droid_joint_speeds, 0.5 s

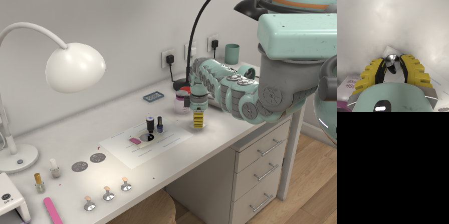R joints 45 28 15 0 4 -27 -77, 426 -449 24, 0 0 -100, -1 100 0, 32. Torso joints 522. Camera 465 683 718, 6 -86 -50, -100 -6 -2

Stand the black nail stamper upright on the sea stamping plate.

[-0.53, 0.16, 0.33, -0.02, -0.13, -0.09, -0.13, 0.41, 0.000]
